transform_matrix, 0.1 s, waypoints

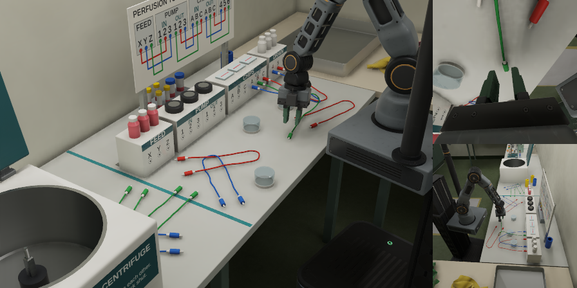R 346 143 59, -8 18 -98, -91 -41 0, 27. Base. Camera -543 1386 903, 60 -60 -53, -72 -70 -2
matrix: 0.402 -0.912 -0.082 0.346 -0.894 -0.410 0.179 0.143 -0.197 0.001 -0.980 0.059; gripper: 0.027
base: 0.000 0.000 0.000

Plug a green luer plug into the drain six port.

matrix: 0.400 -0.913 -0.081 0.345 -0.895 -0.408 0.179 0.145 -0.196 0.001 -0.981 0.046
